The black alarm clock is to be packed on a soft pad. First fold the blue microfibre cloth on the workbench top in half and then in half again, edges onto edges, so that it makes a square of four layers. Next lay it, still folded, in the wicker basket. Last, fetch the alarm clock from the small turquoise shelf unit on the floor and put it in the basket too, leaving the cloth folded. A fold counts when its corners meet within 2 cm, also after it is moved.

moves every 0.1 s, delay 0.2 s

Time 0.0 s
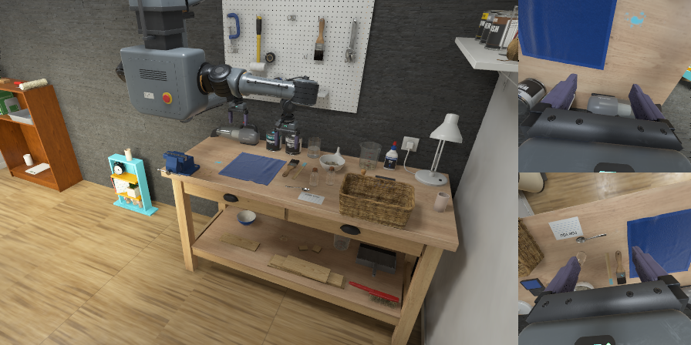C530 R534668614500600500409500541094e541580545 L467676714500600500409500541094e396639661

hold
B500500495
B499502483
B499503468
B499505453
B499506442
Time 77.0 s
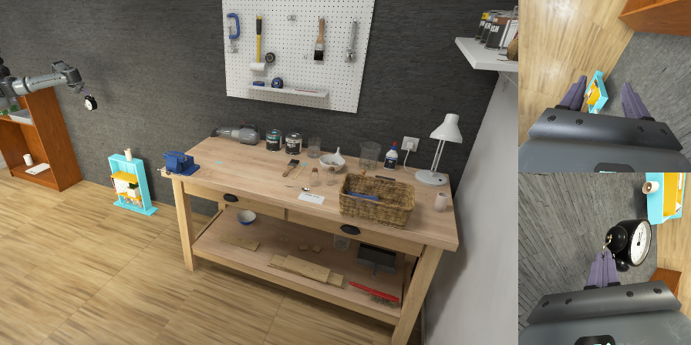C530 R170667858535572560463569438003e199612767 L033676855505598519511481598062e000589833

R500485500e500483501 L500486500e501483502
R500489500e500488501 L500490500e501487501
R500493500e500493501 L501493500e500493500
R500496500
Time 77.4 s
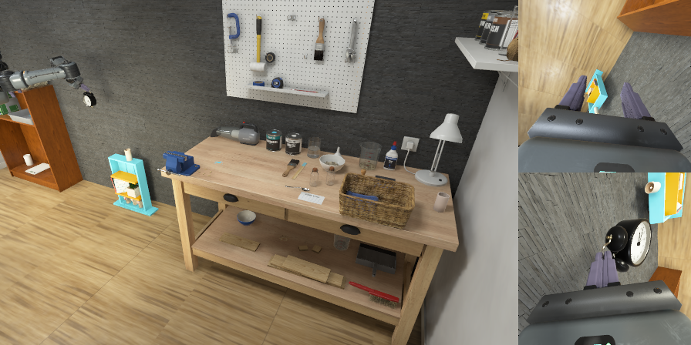C530 R171661858535572560463569438003e199606767 L033670855505598519511481598062e000583834

R500497500
hold
hold
hold
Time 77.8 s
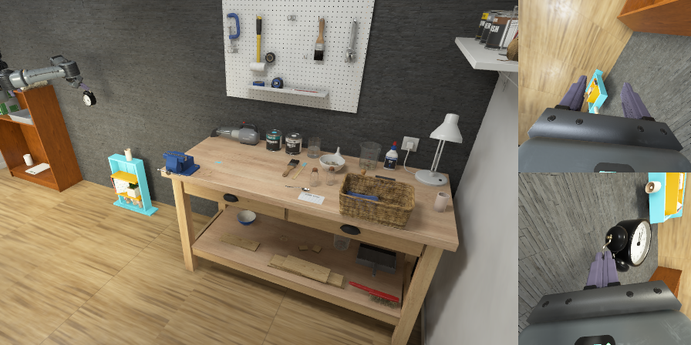C530 R170660858535572560463569438003e199604767 L033669855505598519511481598062e000581834

B500498500
B500493499
B499486496
L501500500 B499478494
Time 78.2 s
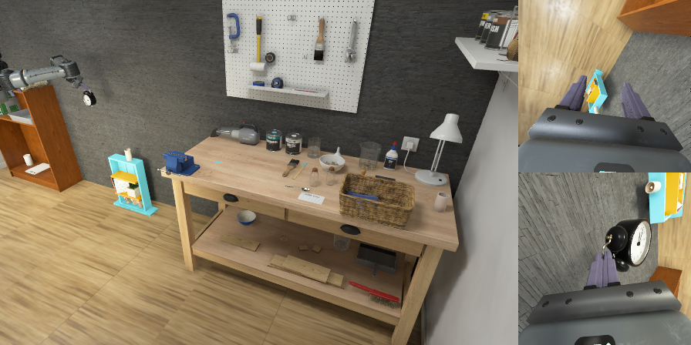C530 R171660858535572560463569438003e200604767 L034668855505598519511481598062e000581834

B499469493
B499461491
B498455489
B498449488
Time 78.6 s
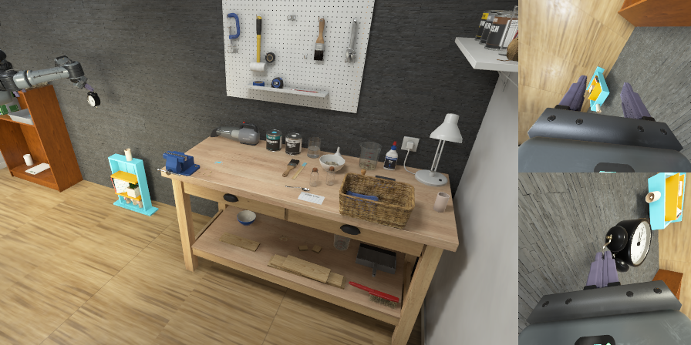C530 R186660851536572559462569439003e213604760 L049668852506598519513481597062e000582831

B498443487
B497439485
B497435484
B497433484
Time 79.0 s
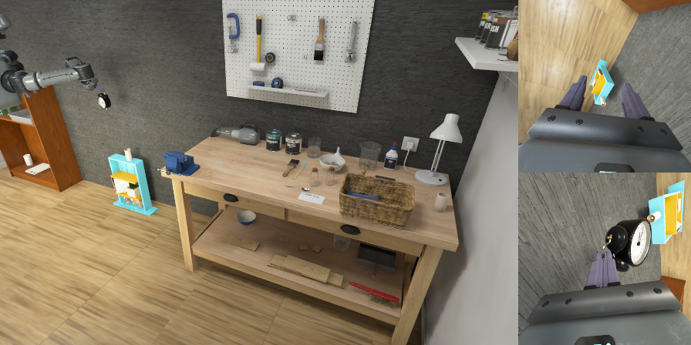C530 R214660838539572558459570441003e237604745 L077668844507598518517481597062e002582827

B497432484
B497431484
B497431484
B497433484
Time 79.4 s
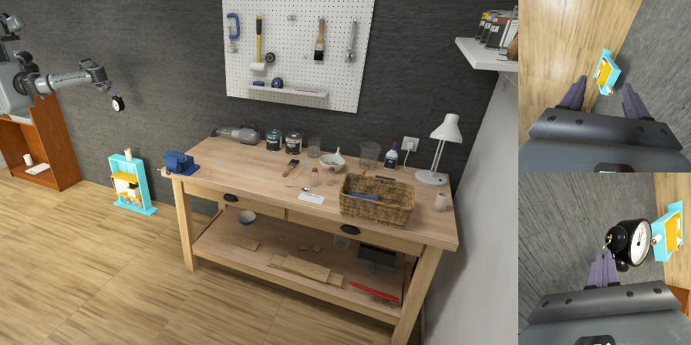C530 R243660822541572556457570443003e258604731 L106668834507598518521481596062e026581822

B497436484
B497439485
B498444486
B498449488
